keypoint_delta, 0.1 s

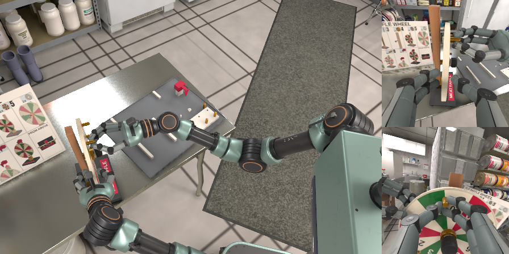R -232 823 513, -93 -2 -37, -36 -19 91, 0, tips 0 -11 146, 12 10 147, -12 1 144. L -225 853 418, -33 50 80, 92 0 39, 21, tips 0 20 146, 12 -19 147, -12 -18 147. Base. Camera 1127, 6 81 58, 100 -8 0

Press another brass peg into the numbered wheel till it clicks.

R495498512500498500499504500t500507498i500487494m500500500 L500500500t500500500i500500500m500500500
